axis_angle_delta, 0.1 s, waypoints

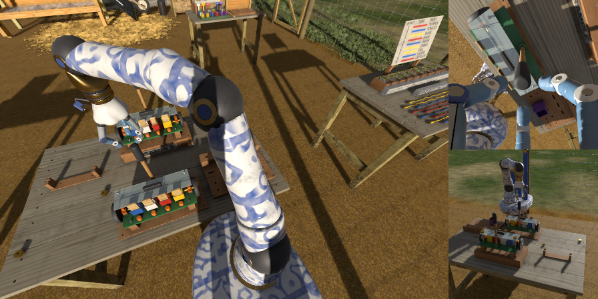R 483 270 378, 0 -1 -100, 49 -87 1, 44, tips 0 -30 146, 26 15 146, -26 15 146. Base. Camera 12 122 785, 60 -23 -77, -36 -93 0

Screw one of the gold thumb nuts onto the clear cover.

rotation: 0.90 0.40 0.19 0.5; gripper: 4.4; thumb: 0.0 0.0 0.0; index: 0.0 0.0 0.0; middle: 0.0 0.0 0.0
base: 0.0 2.3 0.0
